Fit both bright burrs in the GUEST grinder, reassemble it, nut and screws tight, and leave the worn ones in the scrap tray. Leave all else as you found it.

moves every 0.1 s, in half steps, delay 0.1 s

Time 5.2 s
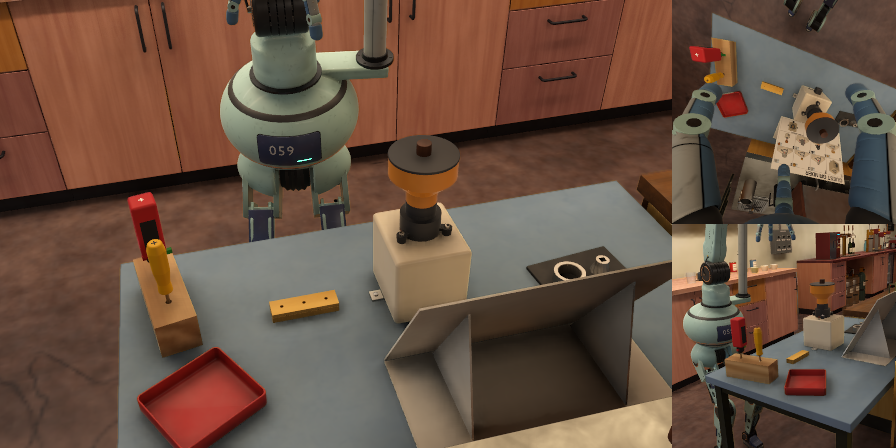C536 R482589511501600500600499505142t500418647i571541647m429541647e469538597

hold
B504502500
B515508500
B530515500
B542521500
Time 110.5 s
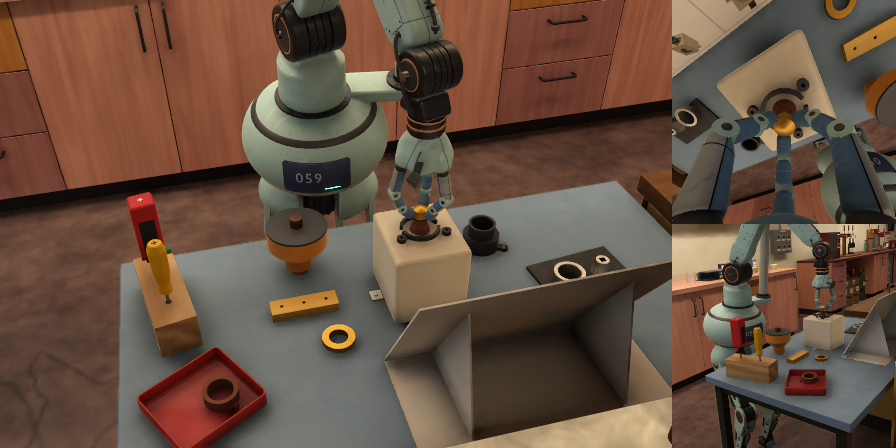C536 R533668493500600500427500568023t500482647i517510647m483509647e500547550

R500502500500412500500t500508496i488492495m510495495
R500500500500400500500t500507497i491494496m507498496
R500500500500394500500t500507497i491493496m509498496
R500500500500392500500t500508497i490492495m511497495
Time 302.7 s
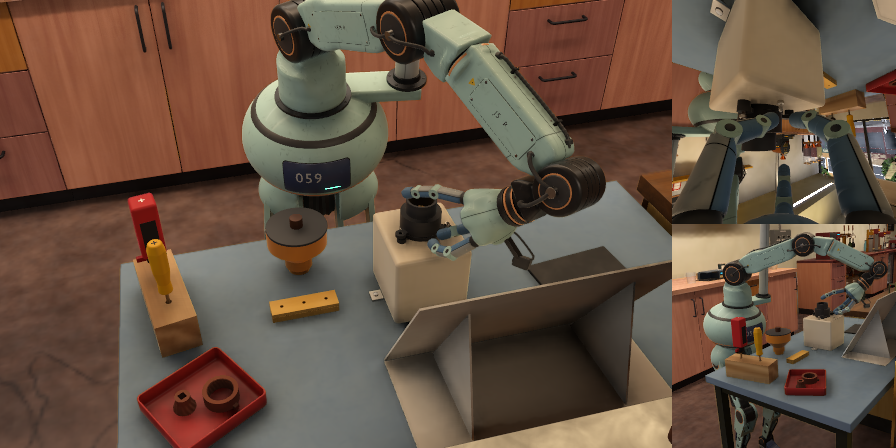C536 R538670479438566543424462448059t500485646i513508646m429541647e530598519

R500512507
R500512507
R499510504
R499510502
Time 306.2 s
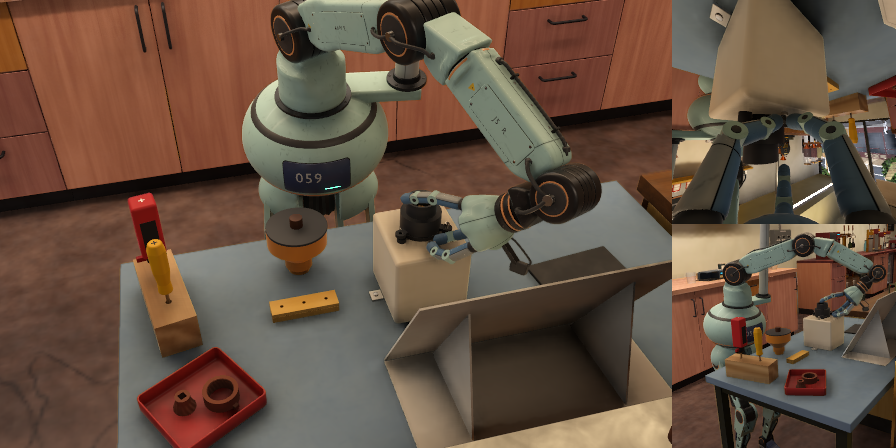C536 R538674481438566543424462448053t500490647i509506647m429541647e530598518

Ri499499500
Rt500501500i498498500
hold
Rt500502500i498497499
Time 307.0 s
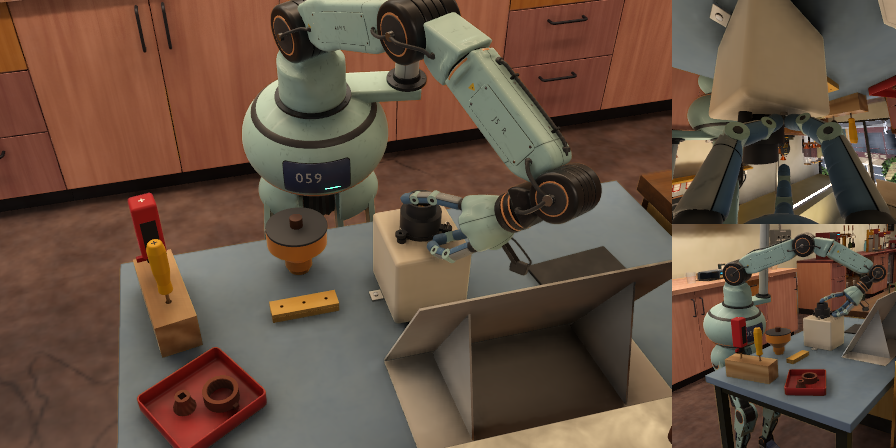C536 R538674481438566543424462448052t500490647i508505647m429541647e530598518

R500494500498500499500t500501499
R499492502495500494500
R499492502492498487500
R496492502490498483500
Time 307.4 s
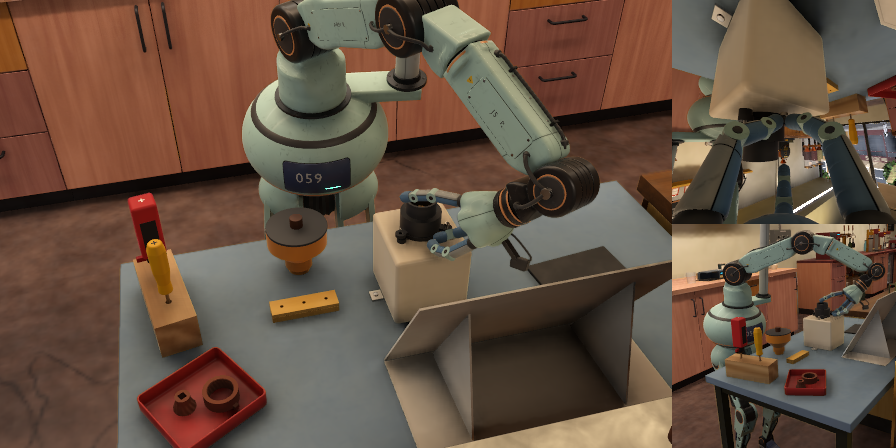C536 R538673481441570541422464448052t500490647i509505646m429541647e529593520

R496494502487498481500
R498496503485498477500
R498496503483498476500
R496496502481498474500
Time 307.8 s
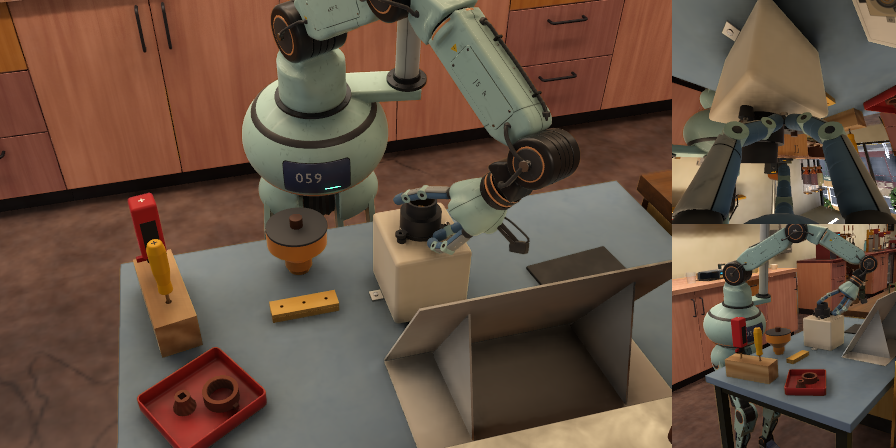C536 R538672481453583532418472450052t500490647i509505646m429541647e523579524

R496496502483498473500
R495496504483498473500
R496498502483496473500
R498498503483496473500
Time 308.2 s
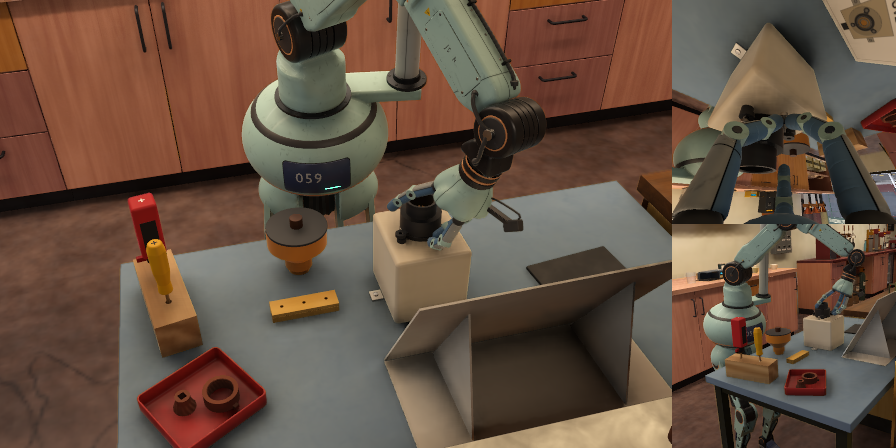C536 R537672481471594519414483452052t500490647i509505646m429541647e515566531

R496500505483498476500
R496500505485498477500
R498500503486498478500
R497502500488500482500
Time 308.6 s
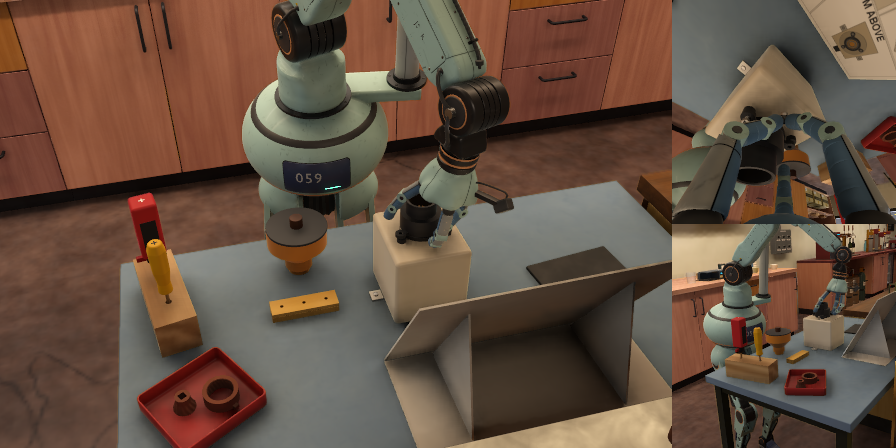C536 R537672482488599508413493451052t500490647i509505646m429541647e509558537

R497502500489498485500
R499500502494498491500
hold
hold
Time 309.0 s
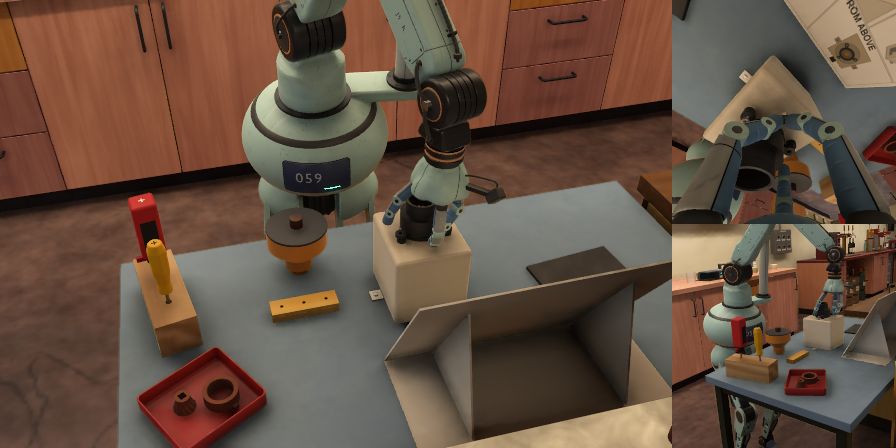C536 R537673482496600503413497451052t500490647i509505646m429541647e506555539

hold
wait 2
R502504501
R503508500
R504510498
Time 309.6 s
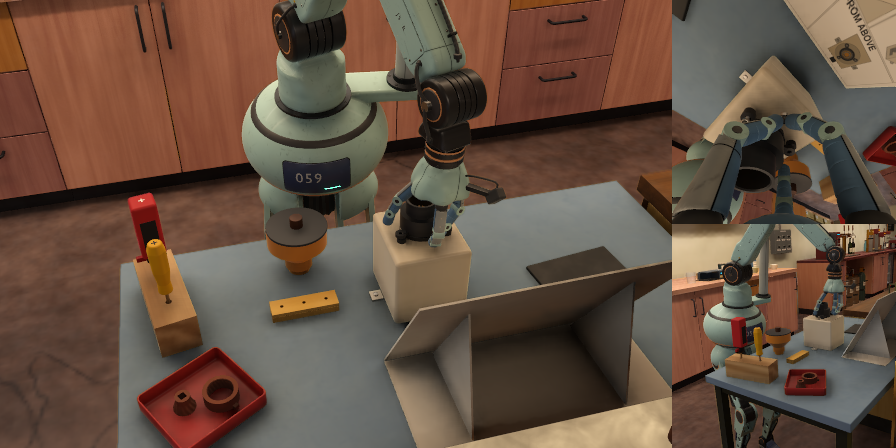C536 R537673482496600503413497451052t500490647i509505646m429541647e506556539

R502508501
R498508503
hold
R497502500
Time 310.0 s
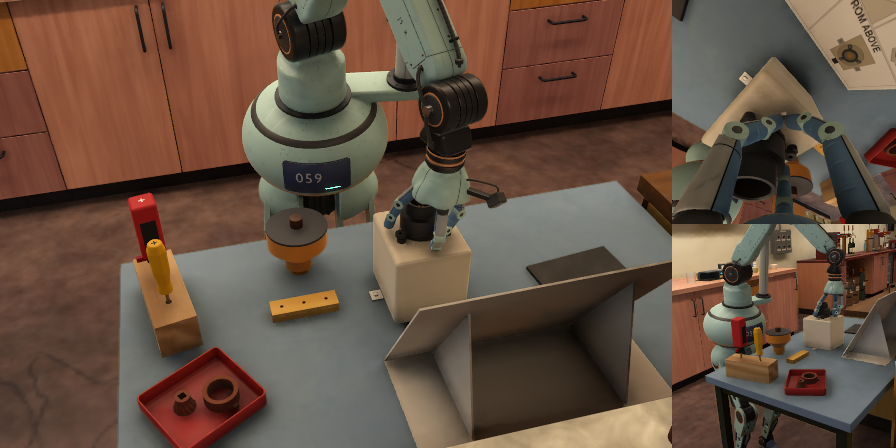C536 R537675482495600503413497451052t500490647i509505646m429541647e507556538

hold
hold
hold
hold
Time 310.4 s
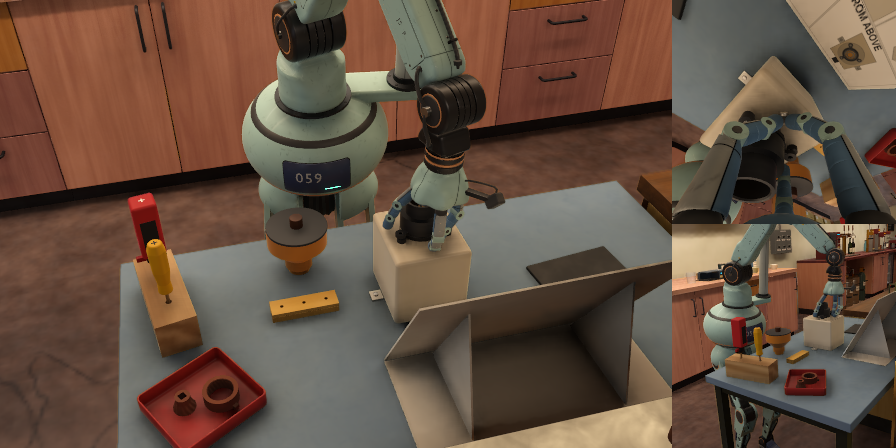C536 R537675482496600503413497451052t500490647i509505646m429541647e506556538

hold
Rt500497500i502501500
hold
Ri502501500
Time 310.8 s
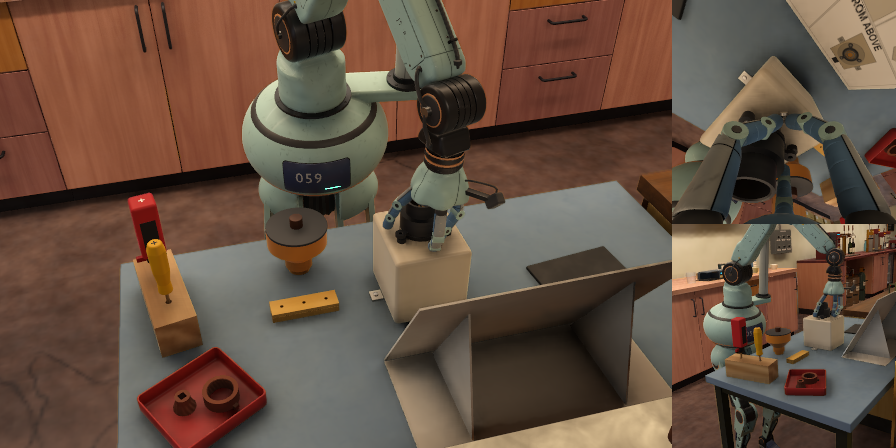C536 R537675482496600503413497451054t500488647i510506646m429541647e506556538

Rt500497500i502501500
Ri502501500
Rt500497500i502502500
Rt500497500i503502500
hold
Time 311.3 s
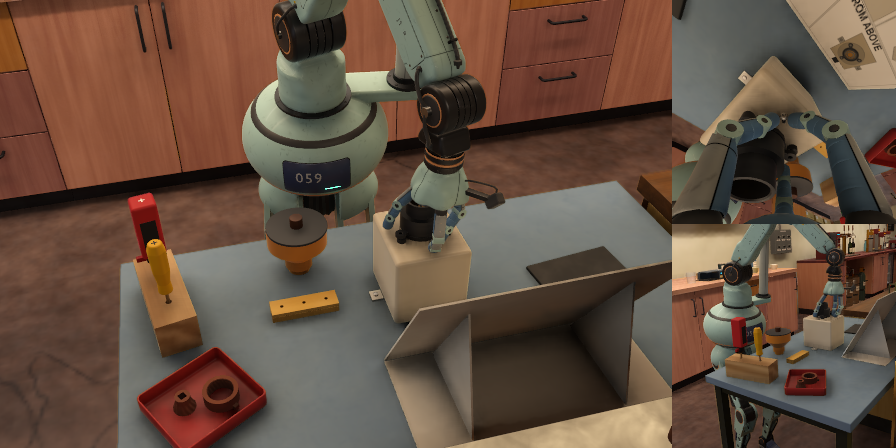C536 R537675482495600503413497451059t500484647i513507646m429541647e506556538

hold
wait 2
R500494500
R500490500
R503490500504500508500
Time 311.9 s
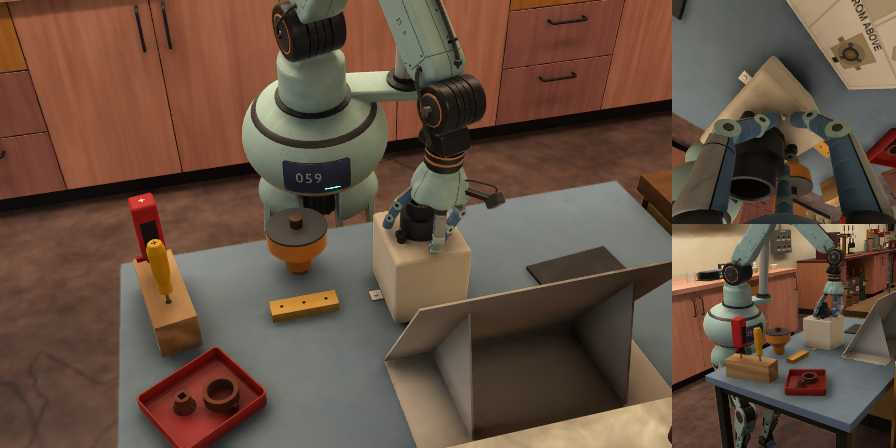C536 R537674482496600503413497451061t500483647i514508646m429541647e506556539

R504492498509500514500
R504496498512500518500
R505498496514500522500
R505500496516500526500
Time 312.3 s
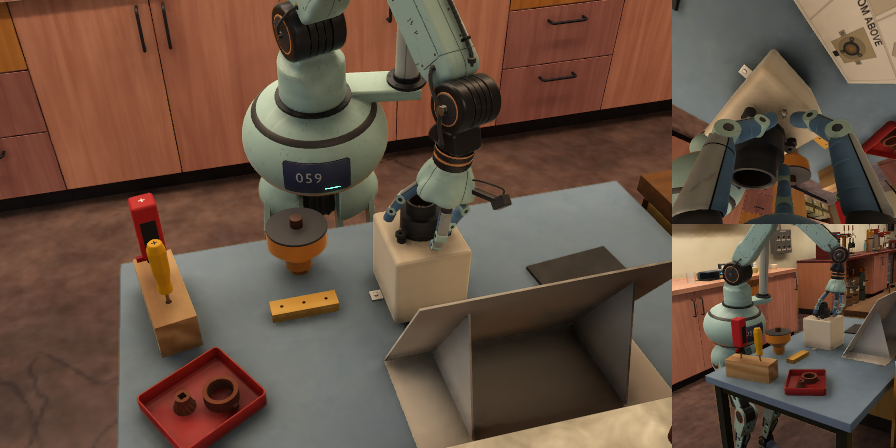C536 R538673482485598509414491451061t500483647i514508646m429541647e511560535

R505500496516500529500
R508500496516500529500
R508502496518500530500
R508502496519500531500
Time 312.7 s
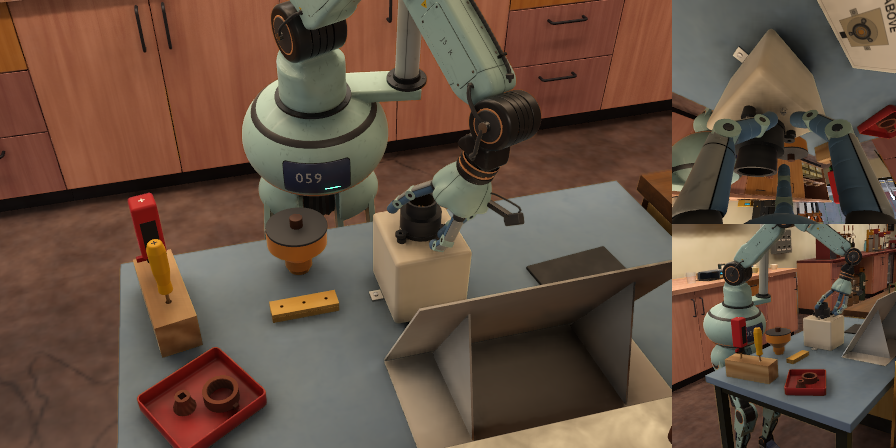C536 R538672481464591521417479449061t500483647i514508646m429541647e520572529

R506502495518500530500
R505504496518500530500
R507504497517500527500
R505504496516500526500
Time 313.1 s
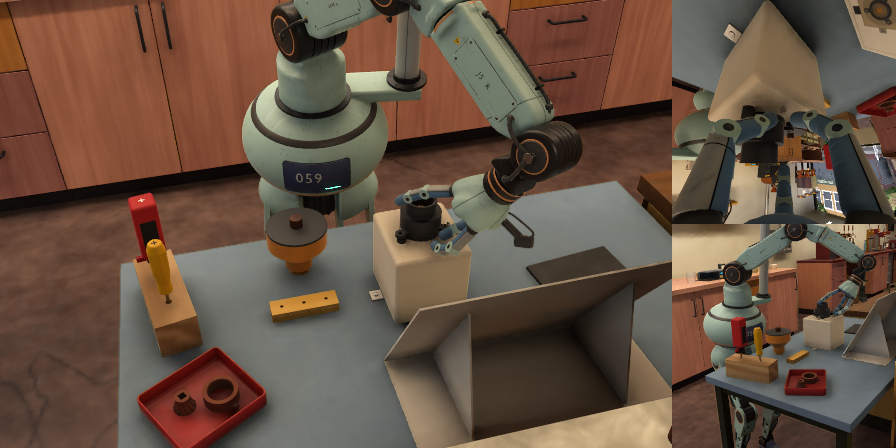C536 R539672481445577533423468445061t500483647i514508646m429541647e528587523

R505506496515500523500
R504508498513500519500
R504508498510500517500
R501504498506500512500
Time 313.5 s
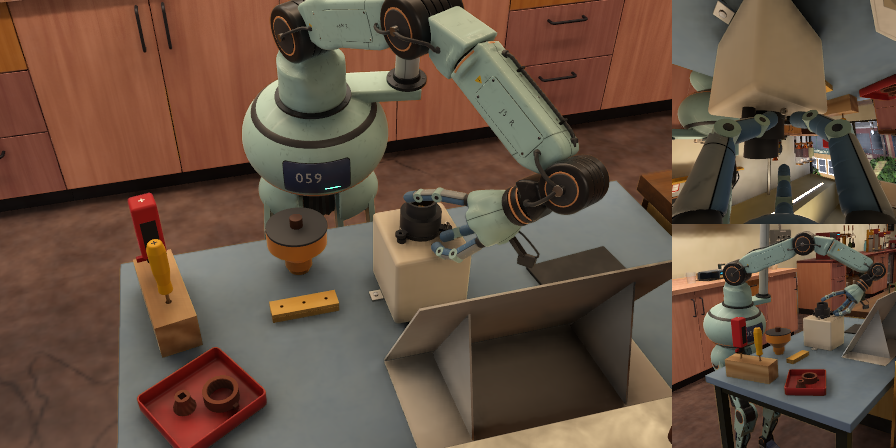C536 R540673481434563540428462442061t500483647i514508646m429541647e533601519

hold
hold
hold
hold
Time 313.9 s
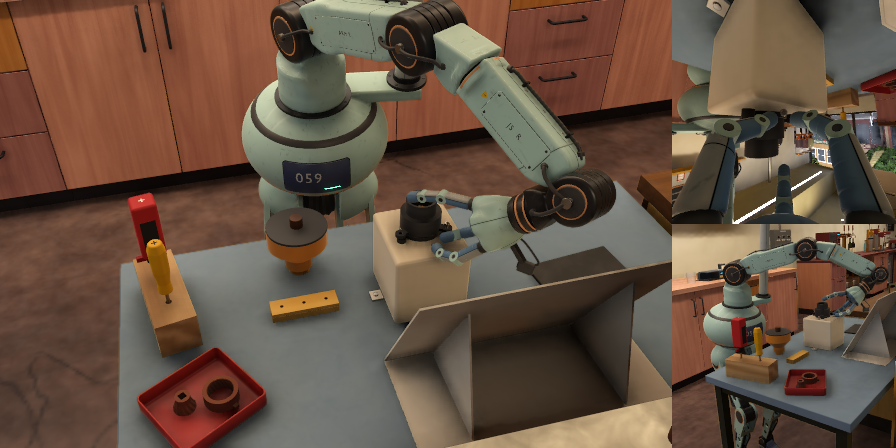C536 R540673480431560541430460441060t500485647i514508646m429541647e534603519

hold
Rt500502500i499499500
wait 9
R499502502
R499504502
R499504502
R500504500
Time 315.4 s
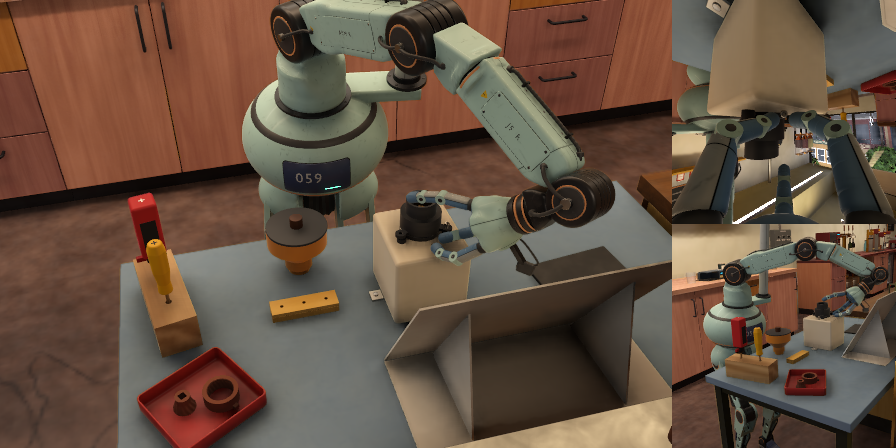C536 R540674481431560541430460441059t500485647i514508646m429541647e534603519

hold
hold
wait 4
R499500502
R496502502
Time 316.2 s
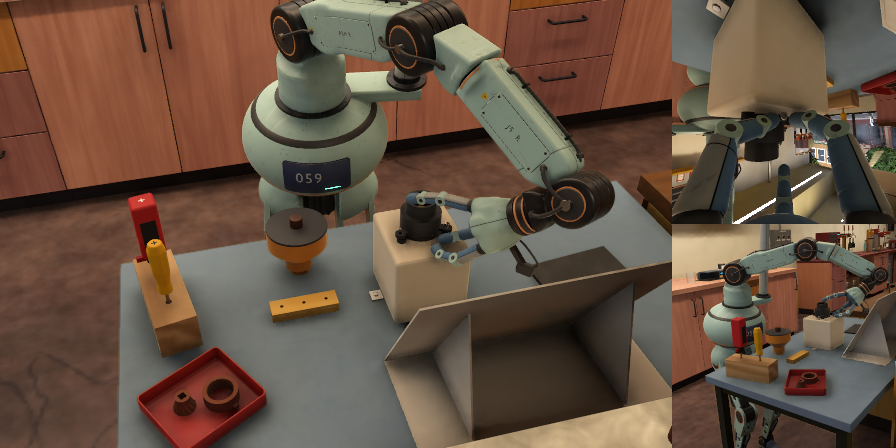C536 R540674481431560541430460441059t500485647i514508646m429541647e534603519

hold
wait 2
Rt500503500i498499500
hold
Rt500503500i498499500
